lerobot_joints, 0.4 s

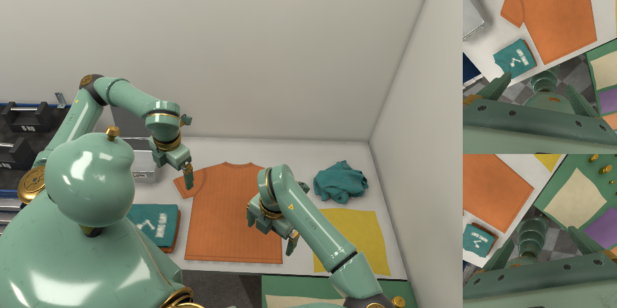R joints 102 48 -80 125 -121 124 -145, 368 -184 335, 0 0 -100, 0 -100 0, 110. L joints 107 36 -77 126 -113 124 -130, 327 121 371, 0 0 -100, 0 -100 0, 110. Torso joints 377. Base. Camera -28 -422 1131, 50 46 -74, 67 -74 -1
{"right_j1.pos": 102.2, "right_j2.pos": 48.3, "right_j3.pos": -80.3, "right_j4.pos": 124.5, "right_j5.pos": -120.5, "right_j6.pos": 123.6, "right_j7.pos": -145.3, "right_grip.pos": 100, "left_j1.pos": 107.4, "left_j2.pos": 36.4, "left_j3.pos": -77.3, "left_j4.pos": 126.4, "left_j5.pos": -113.2, "left_j6.pos": 124.2, "left_j7.pos": -130.4, "left_grip.pos": 100, "t1.pos": 377.2, "forward.pos": 0.0, "left.pos": 0.0, "turn_left.pos": 0.0}

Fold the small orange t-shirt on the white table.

{"right_j1.pos": 102.2, "right_j2.pos": 48.4, "right_j3.pos": -80.2, "right_j4.pos": 124.8, "right_j5.pos": -120.5, "right_j6.pos": 123.7, "right_j7.pos": -145.3, "right_grip.pos": 100, "left_j1.pos": 107.5, "left_j2.pos": 36.3, "left_j3.pos": -77.1, "left_j4.pos": 126.5, "left_j5.pos": -113.2, "left_j6.pos": 124.2, "left_j7.pos": -130.2, "left_grip.pos": 100, "t1.pos": 377.2, "forward.pos": 23.9, "left.pos": -7.7, "turn_left.pos": -2.7}
